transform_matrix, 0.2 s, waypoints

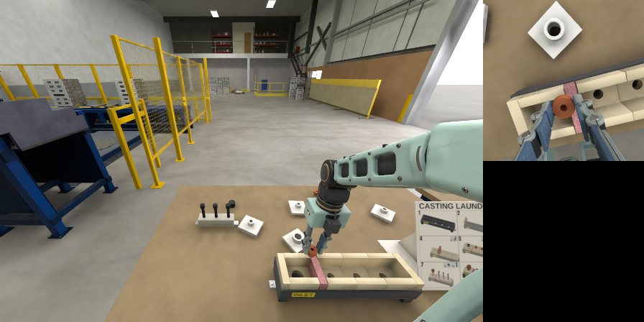R 345 -98 164, 1 2 -100, 0 -100 -2, 33. Base. Camera 11 134 652, 89 0 -46, 0 -100 0
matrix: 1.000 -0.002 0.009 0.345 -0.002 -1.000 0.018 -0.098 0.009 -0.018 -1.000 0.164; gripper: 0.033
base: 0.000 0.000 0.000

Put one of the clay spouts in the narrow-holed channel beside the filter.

matrix: 1.000 -0.003 0.006 0.326 -0.003 -1.000 0.007 -0.145 0.006 -0.007 -1.000 0.158; gripper: 0.021
